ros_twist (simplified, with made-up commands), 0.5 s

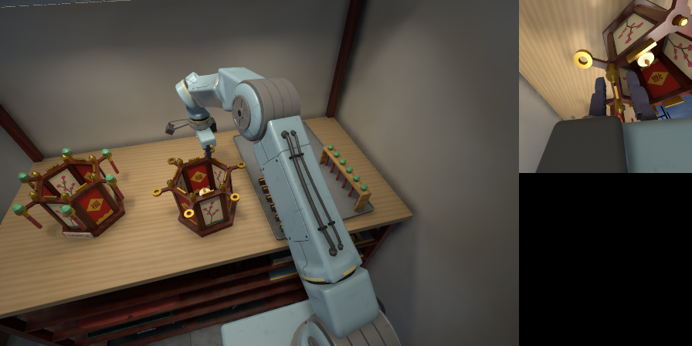R 671 176 219, 0 1 -100, -98 -18 0, 28. Base. Camera 19 164 748, 67 -18 -72, -25 -97 0

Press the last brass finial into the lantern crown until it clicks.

twist: {linear: {x: -0.035, y: -0.158, z: 0.027}, angular: {x: 0.00, y: 0.00, z: 0.00}}
gripper: {position: 0.028}
cmd_vel: {linear: {x: 0.000, y: 0.000}, angular: {z: 0.000}}
